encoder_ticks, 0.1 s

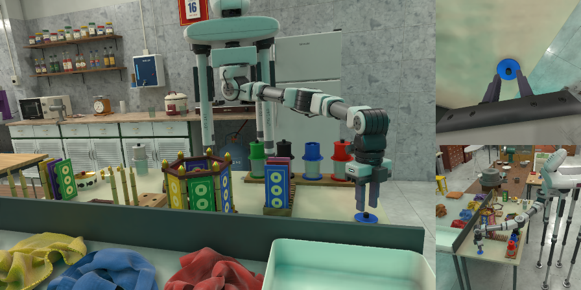R joints -50 81 86 48 99 87 -19, 852 301 47, 0 0 -100, -36 93 0, 33. Torso joints 646. Base. Camera 1581 -62 416, -97 -3 -24, -1 100 -8
1475,2974,3029,2595,3173,3038,1831,33,646,0,0,2048

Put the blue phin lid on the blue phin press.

1478,2967,3032,2586,3175,3030,1841,33,646,0,0,2048
